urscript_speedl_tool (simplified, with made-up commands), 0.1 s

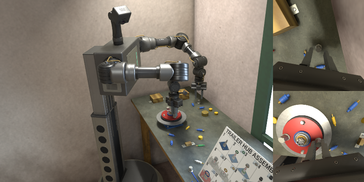R 175 871 1452, 0 100 0, 61 0 -79, 17. L 402 919 1757, 0 100 0, 95 0 -30, 34. Base. Camera 971, -4 43 90, 100 9 0

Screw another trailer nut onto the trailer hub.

right: speedl(in_tool([0.000, 0.000, 0.000, -0.01, 0.00, 2.18]), a=5)
right: rq_move(232)
left: speedl(in_tool([0.000, 0.000, 0.000, 0.00, 0.00, 0.00]), a=5)
left: rq_move(176)
set_base([0.000, 0.000, 0.00])
